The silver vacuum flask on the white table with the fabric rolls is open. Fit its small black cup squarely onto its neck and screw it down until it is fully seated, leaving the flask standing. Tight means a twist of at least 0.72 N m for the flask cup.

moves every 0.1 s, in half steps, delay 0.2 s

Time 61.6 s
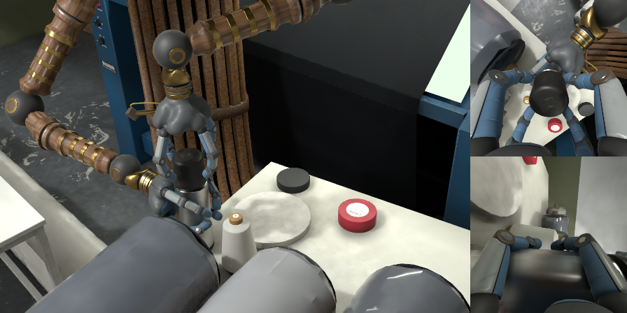C534 R472721518582514444468430436038t500468673i522498671m499526671r476502671e333692621 L461687526500600498419501559092t500556678i556500678m500444679r445500679e554600572

Rt498524487 L503498503501426501500t500493500i492500500m500508500r508500500
Rt498524487 L500498503499442501500t500489500i489500500m500512500r511500500
Rt498524487 L501500504499468501500t500489500i489500500m500512500r511500500
Rt498524487 L501498504t500500501i489500500m500512500r512501500
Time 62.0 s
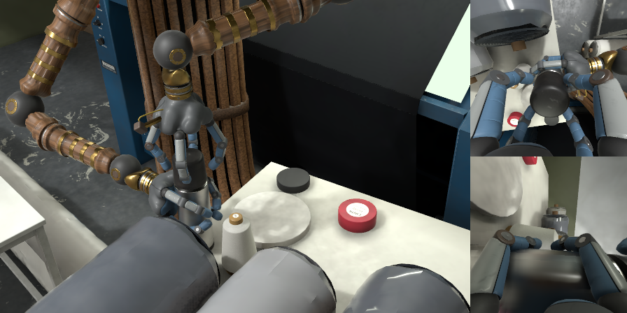C534 R472721518582514444468430436038t500468673i522498671m499526671r476502671e333693620 L461687525500600499400500501083t500551678i552500679m500448679r449500679e554599572

Rt498524487 L503498503500500500500t500499500i499500500m500501500r502501500
Rt498524487 Lt500488496i484500494m500516494r517501494
Rt498524487 L503500503500502500500t500475490i469499486m500530486r533500485
Rt498524487 L503500503500514500500t500468485i457500478m500541478r544500477
